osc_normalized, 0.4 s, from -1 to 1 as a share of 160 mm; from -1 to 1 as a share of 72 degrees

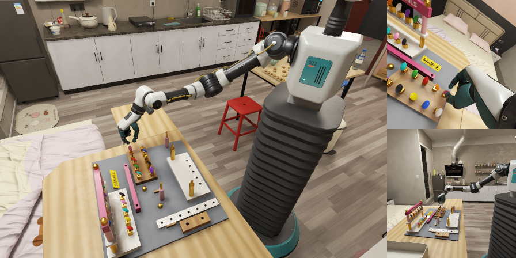R 520 -592 110, 7 13 -99, 89 -46 0, 4, tips 15 33 123, 16 59 124, 6 43 71, -10 40 63, -22 39 57. Base. Camera 1011 55 801, -66 -42 -62, -56 82 5

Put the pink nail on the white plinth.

[-0.004, -0.058, -0.052, 0.008, -0.003, -0.030, 0.70, -0.001, -0.060, 0.016, -0.009, 0.069, 0.013, 0.000, -0.002, 0.026, 0.000, 0.000, 0.022, -0.004, 0.000, 0.021, 0.000, 0.000, 0.000]
